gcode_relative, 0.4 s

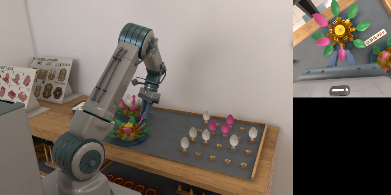R 552 94 97, -30 16 -94, 47 88 1, 26. Base. Camera -364 -496 568, 80 50 -33, 51 -86 -5

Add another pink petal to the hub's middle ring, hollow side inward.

G91 G1 X-6.3 Y3.1 Z-9.3 A0.6 B0.0 C-0.5 S23.2
